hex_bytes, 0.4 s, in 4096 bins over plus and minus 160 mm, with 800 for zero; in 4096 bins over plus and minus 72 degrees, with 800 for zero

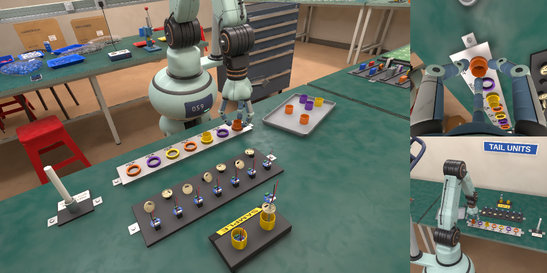R 73 396 647, 0 100 0, -34 0 -94, 38, tips 0 -27 147, 23 13 147, -24 14 147. Base. Camera 439, -5 57 82, 100 9 0

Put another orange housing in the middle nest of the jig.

8D37AA6E87FF8027B8BAA800800800800800800800800800800800800
